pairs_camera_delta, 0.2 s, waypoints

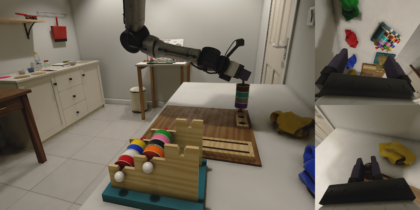R 350 -122 779, 91 29 31, 20 33 -92, 20. L 135 -51 -15, 6 94 35, -95 -6 31, 94. Base. Camera 356, -6 -94 -35

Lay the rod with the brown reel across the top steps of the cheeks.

R: position x=-3 y=-20 z=-10 rotation rx=+0.6 ry=+0.2 rz=+0.0 grip=-20 | L: position x=+0 y=+0 z=+0
